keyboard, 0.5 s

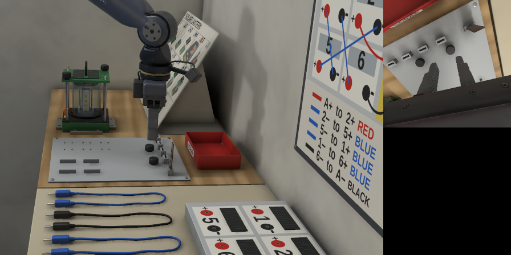R -58 405 1178, 0 100 0, 6 0 -100, 34. Base. Camera 1283, 2 31 95, 100 -7 0

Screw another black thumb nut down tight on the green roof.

> d5 f33 s9 q3
